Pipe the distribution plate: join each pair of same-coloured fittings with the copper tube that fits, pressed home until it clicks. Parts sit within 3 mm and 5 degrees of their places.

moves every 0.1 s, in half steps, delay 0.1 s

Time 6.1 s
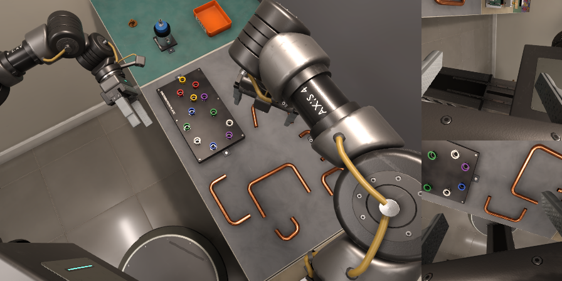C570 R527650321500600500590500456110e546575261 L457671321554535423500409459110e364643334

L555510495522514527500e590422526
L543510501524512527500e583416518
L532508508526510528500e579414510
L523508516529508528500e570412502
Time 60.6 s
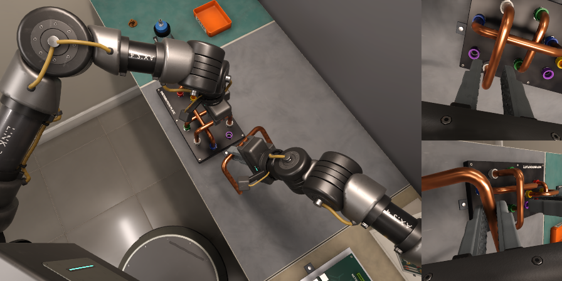C570 R510682308443571542451430552013e593616237 L499686334506600496444506582024e437594324

R453442517528492520500 L492390465472466475500e402470524
R462448513525494517500 L494394462470468476500e407482520
R470456509519496515500 L501416457473474479500e429492515
R477464507514498511500 L507442457478482485500e452502513
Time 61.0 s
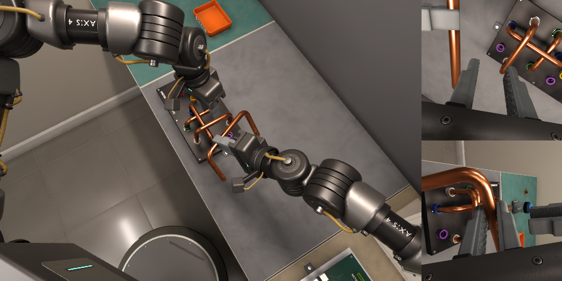C570 R500670311431552550460415533013e595620235 L497663327526595482430532564030e417587329

R483478505508498506500 L511478468486490492500
R489486504505498504500 L511506483493494497500
L508512493
hold
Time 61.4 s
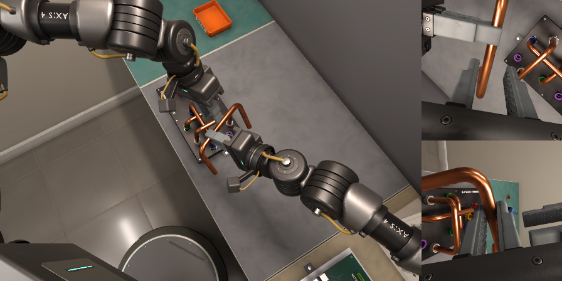C570 R496664312427544552464410526013e594622236 L499656320535590475427543553030e411588331

hold
L498500499
hold
L504510498
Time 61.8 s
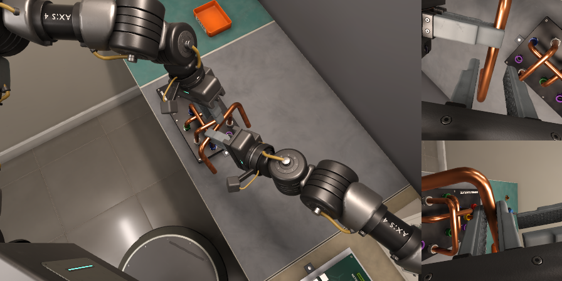C570 R496664312427544552465410526013e594622236 L499657320535590475427543553030e411589331

L511524493
L513534490498500499500
L513532490
L509524492
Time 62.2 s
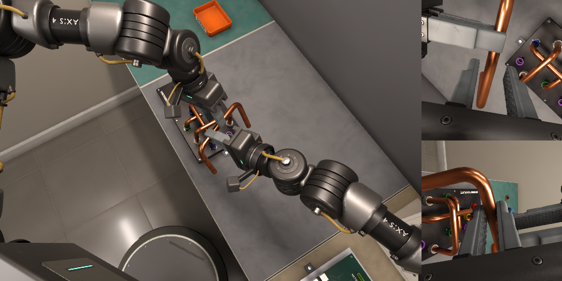C570 R496664312427544552465410526013e594622236 L501661319536590474427544553030e413591332

L505516494
L504510495500500500470
hold
hold
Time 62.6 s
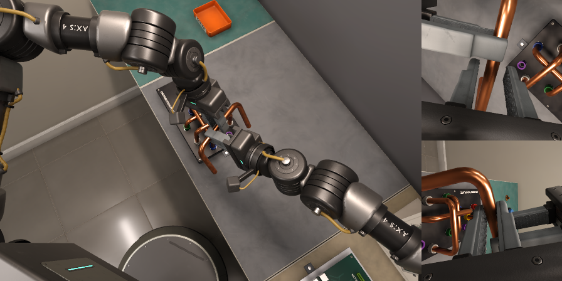C570 R496664312427544552465410526013e594622236 L503665318536590474427544552030e415594333

hold
hold
hold
R500498500501500498513
hold
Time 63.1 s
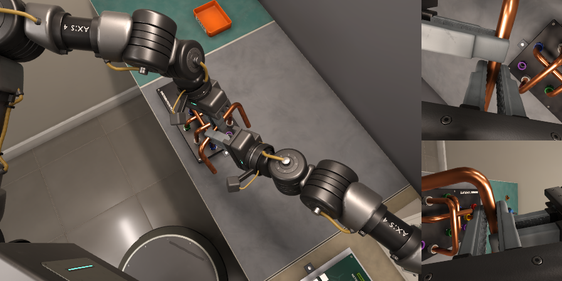C570 R496664312427544552465410526013e594622236 L503665318536590474427544552013e415594333

hold
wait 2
L500498500
R502500497
R505496494
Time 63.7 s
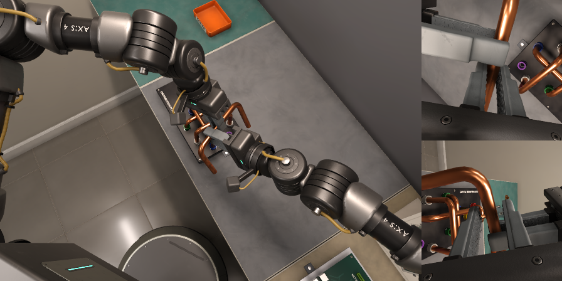C570 R496664312427544552464410525026e594622236 L503665318536590474427544552013e415594333

R514492488 L500504510499494504500
R525486482497500498500 L498512529498482512500
R536484475492500491540e511460470 L498520550497464520500
R538484472488500483540e504438475 L499528566496446530500
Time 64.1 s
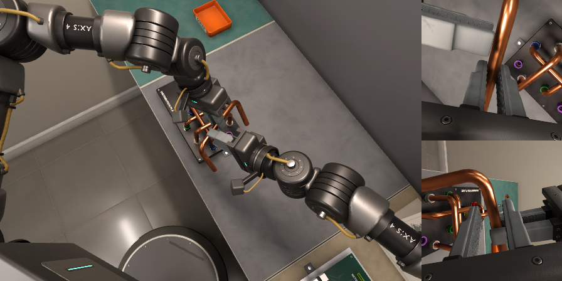C570 R499662310427545552463411526026e596620232 L503667320534591475423542548013e417594332

R540486473483500476540e497428482 L495532573498436534500
R538488474480500474537e490430490 L495532573501432534500
R536490477482500475500 L495534570504430534500
R532490482486500479500 L495538567508428532500
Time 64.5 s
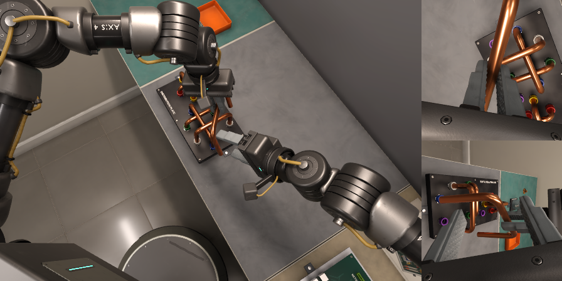C570 R508660304435560547451420535071e596607228 L502673335521597485403522509013e427595329

R528492484488500483500 L495546560510430529500
R524494486490500487500 L496558550510434526500e571528469
R519496489492500491500 L495558535511450519500
R511496493495500493500 L498546519507470511500
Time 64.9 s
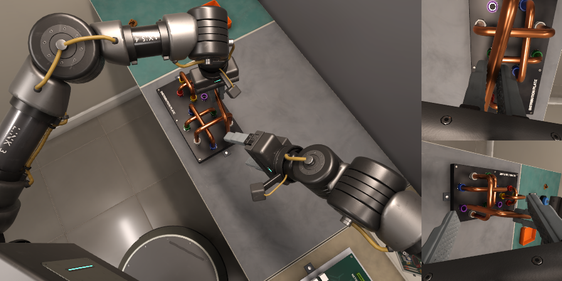C570 R514658301444572541442431542080e594599226 L501682347505600496408503462013e442601323

R505498497 L498530506505486504500
L497514500502496501500
hold
hold
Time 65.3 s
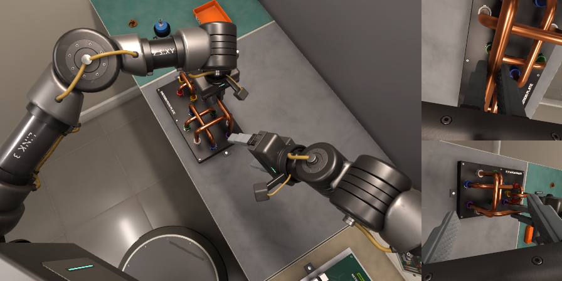C570 R515657300446574539440433544080e594597226 L501690349500600500414500449013e447605322

hold
L500498500
hold
L499496502
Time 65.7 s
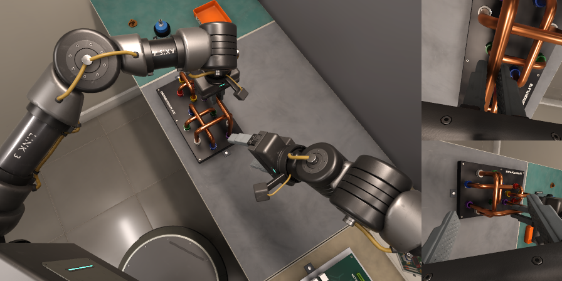C570 R515657300446574539440433544080e594597226 L501690349500600500414500449013e447605322

hold
hold
hold
L498504499
L498508499499500502500
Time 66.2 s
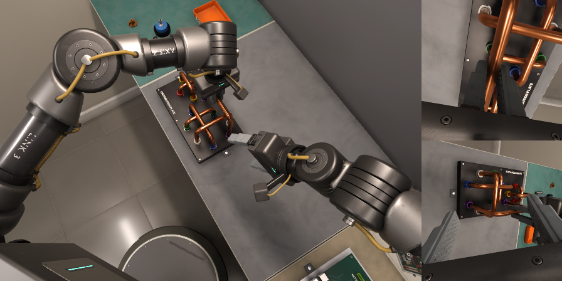C570 R515657300446574539440433544080e594597226 L501689350500600500414500449013e447605322

L500508500
L501508498
L501508498
L500506497
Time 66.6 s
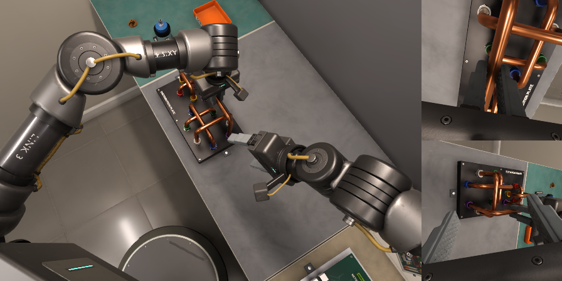C570 R515657300446574539440433544080e594597226 L501691349499600500414499449013e448606322

L498504499
L498506499
L500506500
L500504500
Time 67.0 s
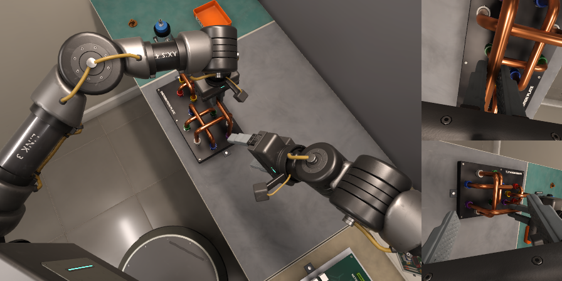C570 R515657300446574539440433544080e594597226 L501693349499600500414499449013e448607322

L500502500
L500500500
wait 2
L500506500
L500512500
